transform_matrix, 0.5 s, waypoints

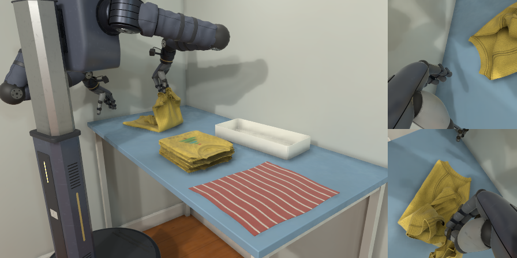R 409 -59 182, -1 -31 -95, 5 95 -31, 0, tips 15 44 122, 16 57 126, 3 53 124, -12 49 121, -28 51 109. L 286 220 82, 0 0 -100, -98 -21 0, 96, tips 15 12 123, 21 -106 124, 4 -106 125, -13 -107 122, -28 -104 102. Base. Camera -649 -1007 442, 77 56 -30, 58 -81 -2
right matrix: -0.999 0.047 -0.013 0.409 0.049 0.951 -0.306 -0.059 -0.003 -0.307 -0.952 0.182; gripper: 0.000; thumb: 0.015 0.044 0.122; index: 0.016 0.057 0.126; middle: 0.003 0.053 0.124; ring: -0.012 0.049 0.121; little: -0.028 0.051 0.109
left matrix: 0.213 -0.977 0.000 0.286 -0.977 -0.213 0.001 0.220 -0.001 0.000 -1.000 0.082; gripper: 0.096; thumb: 0.015 0.012 0.123; index: 0.021 -0.106 0.124; middle: 0.004 -0.106 0.125; ring: -0.013 -0.107 0.122; little: -0.028 -0.104 0.102
base: 0.000 0.000 0.000

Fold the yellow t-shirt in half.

right matrix: -0.999 0.040 -0.015 0.412 0.043 0.927 -0.372 -0.018 -0.001 -0.372 -0.928 0.184; thumb: 0.019 0.067 0.111; index: 0.019 0.038 0.118; middle: 0.004 0.047 0.121; ring: -0.013 0.049 0.121
left index: 0.021 -0.105 0.124; middle: 0.004 -0.105 0.125; ring: -0.013 -0.106 0.122
base: 0.000 0.000 0.001
